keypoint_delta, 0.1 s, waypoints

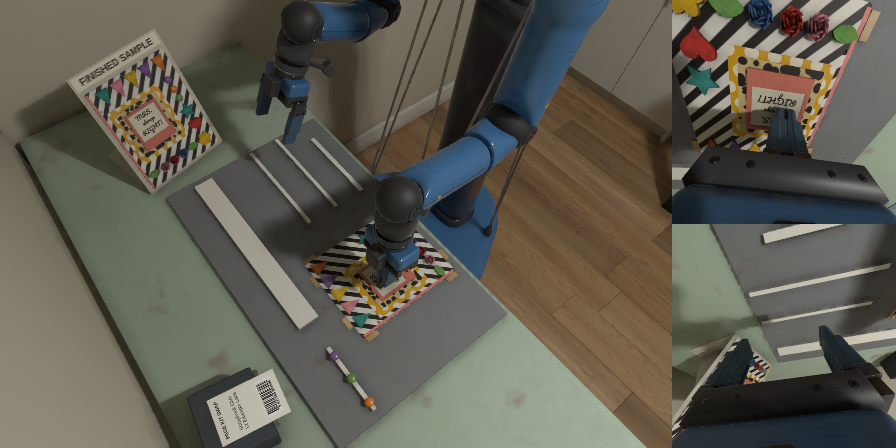R -130 766 740, -30 93 -22, 60 0 -80, 94. L 94 855 422, -1 99 -12, 60 -9 -79, 3. Base. Camera 1692, 0 84 54, 100 0 0

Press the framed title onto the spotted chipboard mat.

R500500499501500501501499501 L500503500502500496497501503 B500500500
